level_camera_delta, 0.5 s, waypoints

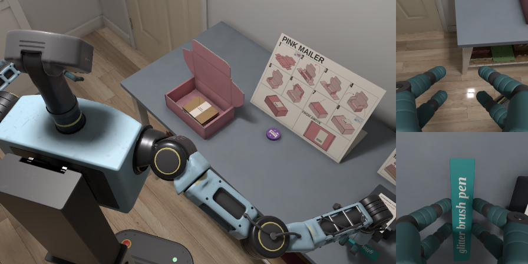R 420 1120 432, 7 100 7, 69 -10 72, 22, tips 19 -19 130, 19 19 131, -19 19 130, -19 -19 130. L -494 1013 1073, 47 81 36, 60 1 -80, 39, tips 19 28 131, 19 -28 131, -19 -28 131, -19 28 131. Base. Camera 1981, -3 80 60, 100 4 0

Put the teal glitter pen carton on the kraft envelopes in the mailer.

R368482663500503500485t500505498i500491497m500492497r500507498 L500500500500500500501t500500500i500500500m500500500r500500500 B500500500
